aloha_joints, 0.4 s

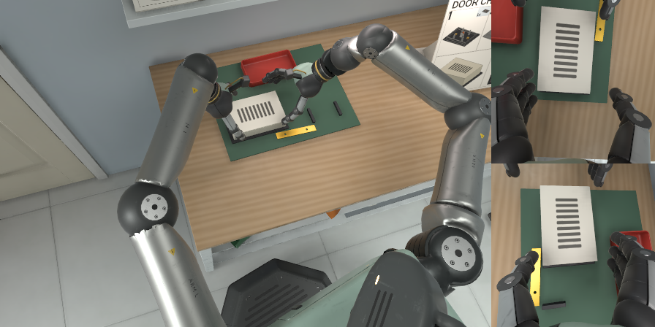R joints 90 57 -73 95 -74 16 142, 612 -226 88, 24 52 -82, 97 -21 16, 110, tips 0 -64 146, 23 63 147, 0 63 147, -23 63 147. L joints 109 2 -105 55 -68 42 141, 625 -84 94, -10 -42 -90, -98 21 1, 114, tips 0 66 145, 23 -65 146, 0 -65 146, -23 -65 146. Torso joints 527. Base. Camera 215 187 967, 29 -24 -93, -50 -86 7
[1.897, 0.034, -1.835, 0.964, -1.191, 0.732, 2.455, 0.90, 0.000, 0.066, 0.145, 0.023, -0.065, 0.146, 0.000, -0.065, 0.146, -0.023, -0.065, 0.146, 1.565, 0.993, -1.282, 1.652, -1.294, 0.277, 2.478, 0.87, 0.000, -0.064, 0.146, 0.023, 0.063, 0.147, 0.000, 0.063, 0.147, -0.023, 0.063, 0.147, 0.527, 0.000, 0.000, 0.000]

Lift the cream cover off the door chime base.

[1.880, -0.108, -1.870, 0.815, -1.160, 0.770, 2.479, 0.90, 0.000, 0.066, 0.145, 0.023, -0.064, 0.146, 0.000, -0.064, 0.146, -0.023, -0.064, 0.146, 1.606, 0.979, -1.332, 1.595, -1.302, 0.350, 2.462, 0.88, 0.000, -0.065, 0.145, 0.023, 0.064, 0.147, 0.000, 0.064, 0.147, -0.023, 0.064, 0.147, 0.526, 0.000, 0.000, 0.000]
